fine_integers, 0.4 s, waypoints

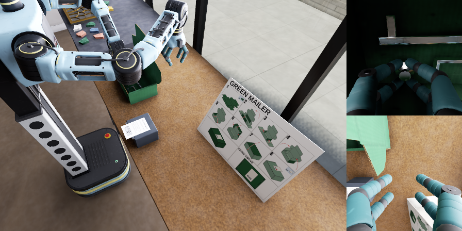R 573 -190 1038, -4 0 -100, 100 0 -4, 40, tips 18 -28 131, 19 28 131, -19 28 131, -19 -28 131. L 370 38 802, 0 0 -100, 4 -100 0, 3, tips 20 9 129, 19 -10 130, -19 -9 129, -19 11 130. Base. Camera 224 -892 1629, 27 55 -79, 90 -44 -1
57328,-19023,103797,-22071,-21982,382,3995,1837,-2809,13103,1857,2806,13147,-1857,2784,13119,-1857,-2805,13129,37002,3837,80167,31410,564,-7,287,2043,899,12925,1857,-1008,12962,-1857,-886,12940,-1857,1101,13000,0,0,0

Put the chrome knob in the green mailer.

57314,-19015,103798,-22067,-21978,380,4003,1837,-2815,13099,1857,2817,13140,-1857,2835,13109,-1857,-2815,13122,36845,3925,79730,31416,568,0,2721,1943,2303,13105,1857,-2333,13138,-1857,-2312,13105,-1857,2298,13119,3,13,-1
